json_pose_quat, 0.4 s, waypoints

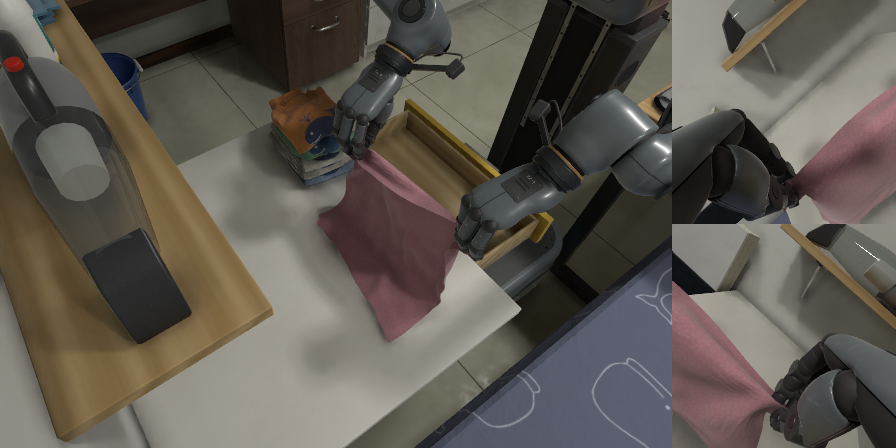R 514 -12 915, 20 4 -98, 97 16 21, 0, tips 16 41 122, 24 55 124, 6 56 124, -13 51 121. L 512 233 938, 20 -4 -98, -96 17 -21, 0, tips 15 -39 124, 24 -51 125, 6 -48 124, -13 -47 121. Base. Camera 879 423 1496, -34 -47 -82, -81 58 0
{"right": {"position": [0.514, -0.012, 0.915], "rotation": [0.065, 0.643, 0.759, 0.081], "gripper": 0.000, "thumb": [0.016, 0.041, 0.122], "index": [0.024, 0.055, 0.124], "middle": [0.006, 0.056, 0.124], "ring": [-0.013, 0.051, 0.121]}, "left": {"position": [0.512, 0.233, 0.938], "rotation": [0.064, -0.640, 0.761, -0.082], "gripper": 0.000, "thumb": [0.015, -0.039, 0.124], "index": [0.024, -0.051, 0.125], "middle": [0.006, -0.048, 0.124], "ring": [-0.013, -0.047, 0.121]}, "base": [0.000, 0.000, 0.000]}

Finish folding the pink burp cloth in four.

{"right": {"position": [0.461, -0.013, 0.857], "rotation": [0.068, 0.646, 0.756, 0.085], "thumb": [0.019, 0.054, 0.117], "index": [0.023, 0.046, 0.121], "middle": [0.006, 0.052, 0.122]}, "left": {"position": [0.464, 0.232, 0.881], "rotation": [0.058, -0.641, 0.761, -0.076], "thumb": [0.019, -0.064, 0.115], "index": [0.023, -0.035, 0.118], "middle": [0.006, -0.041, 0.122], "ring": [-0.013, -0.048, 0.121]}}
